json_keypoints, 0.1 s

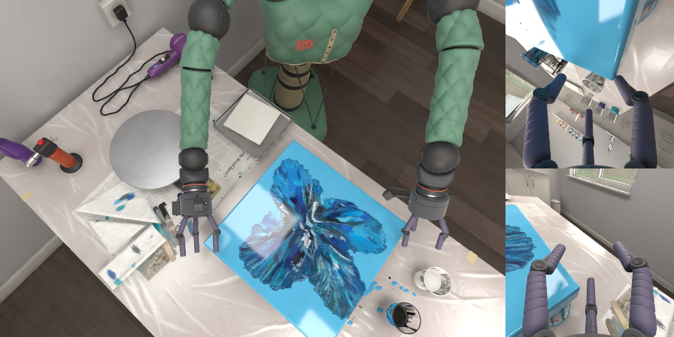R 871 -435 153, 99 1 -14, 10 -71 70, 80. L 890 151 132, 71 0 -71, -69 25 -68, 80. Camera 926 -312 926, -33 4 -94, 9 100 1
{"right": {"points": [752.1, -436.0, 169.4, 865.8, -399.2, 118.1, 876.2, -470.0, 188.0]}, "left": {"points": [805.0, 151.0, 217.3, 855.2, 164.2, 98.2, 924.0, 138.7, 166.4]}}

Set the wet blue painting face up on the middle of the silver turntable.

{"right": {"points": [751.7, -422.4, 160.8, 865.3, -385.6, 109.5, 875.8, -456.4, 179.4]}, "left": {"points": [805.6, 137.2, 209.4, 856.0, 150.4, 90.3, 924.6, 125.0, 158.6]}}
